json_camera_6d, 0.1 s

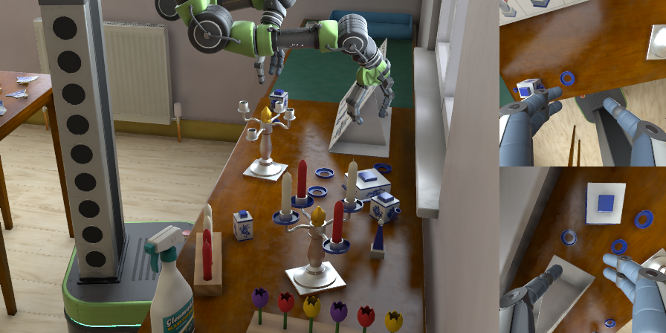R 312 -134 1728, 1 88 47, -90 21 -38, 59, tips 0 -39 145, 12 37 146, -12 38 146. L 55 -270 1945, 0 88 47, -50 41 -76, 60, tips 0 39 146, 12 -38 146, -12 -38 147. Base. Camera 1578, 0 -88 -47
{"right": {"position": [0.312, -0.134, 1.728], "rotation": [0.429, 0.423, -0.798, -0.903, 0.207, -0.376], "gripper": 0.059, "thumb": [0.000, -0.039, 0.145], "index": [0.012, 0.037, 0.146], "middle": [-0.012, 0.038, 0.146]}, "left": {"position": [0.055, -0.270, 1.945], "rotation": [0.864, 0.232, -0.447, -0.504, 0.407, -0.762], "gripper": 0.060, "thumb": [0.000, 0.039, 0.146], "index": [0.012, -0.038, 0.146], "middle": [-0.012, -0.038, 0.147]}, "base": [0.000, 0.000, 0.000]}

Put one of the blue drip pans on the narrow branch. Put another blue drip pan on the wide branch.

{"right": {"position": [0.313, -0.111, 1.740], "rotation": [0.429, 0.423, -0.798, -0.903, 0.207, -0.376], "gripper": 0.059, "thumb": [0.000, -0.039, 0.145], "index": [0.012, 0.037, 0.146], "middle": [-0.012, 0.038, 0.146]}, "left": {"position": [0.055, -0.248, 1.957], "rotation": [0.864, 0.232, -0.447, -0.504, 0.407, -0.762], "gripper": 0.060, "thumb": [0.000, 0.040, 0.146], "index": [0.012, -0.038, 0.146], "middle": [-0.012, -0.037, 0.146]}, "base": [0.000, 0.000, 0.000]}
